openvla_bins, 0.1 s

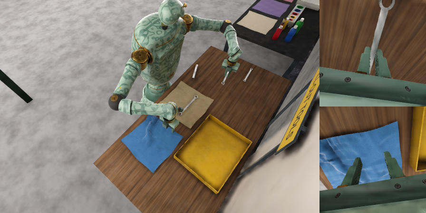R 59 134 1110, 5 55 83, 77 51 -38, 48. L 510 -239 1367, 5 55 83, 87 39 -31, 11. Base. Camera 1106, -5 -55 -83

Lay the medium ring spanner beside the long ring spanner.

128 128 128 128 128 128 111 111 138 121 128 130 131 0 128 128 128
